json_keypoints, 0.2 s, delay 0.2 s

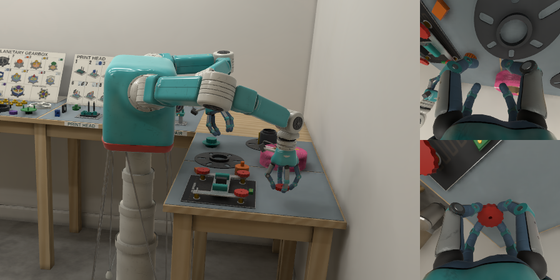R 460 -416 923, 1 0 -100, 100 -5 1, 39, tips 0 -25 123, 26 0 123, 0 27 123, -26 0 123. L 320 -28 993, 32 -34 -89, -35 83 -44, 55, tips 0 34 123, 34 0 123, 0 -35 123, -35 0 123. Base. Camera 35 -1794 1471, 13 95 -28, 99 -11 6
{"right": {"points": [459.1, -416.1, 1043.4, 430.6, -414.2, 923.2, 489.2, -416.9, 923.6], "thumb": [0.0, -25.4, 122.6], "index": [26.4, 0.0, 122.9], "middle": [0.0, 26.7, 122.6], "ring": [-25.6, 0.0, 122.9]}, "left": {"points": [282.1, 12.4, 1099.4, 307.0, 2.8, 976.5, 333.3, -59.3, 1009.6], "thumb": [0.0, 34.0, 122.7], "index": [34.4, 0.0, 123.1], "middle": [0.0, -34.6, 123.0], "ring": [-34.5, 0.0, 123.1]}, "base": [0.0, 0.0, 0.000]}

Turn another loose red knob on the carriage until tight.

{"right": {"points": [455.3, -411.6, 1057.8, 433.8, -411.5, 937.7, 478.0, -410.5, 938.0], "thumb": [0.0, -8.6, 115.1], "index": [1.5, 0.0, 111.3], "middle": [0.0, 2.9, 111.2], "ring": [-1.0, 0.0, 110.8]}, "left": {"points": [287.5, 8.5, 1101.1, 305.0, -3.2, 977.1, 343.7, -58.4, 1010.7], "thumb": [0.0, 33.7, 122.6], "index": [34.2, 0.0, 123.1], "middle": [0.0, -33.9, 122.9], "ring": [-34.7, 0.0, 123.0]}}
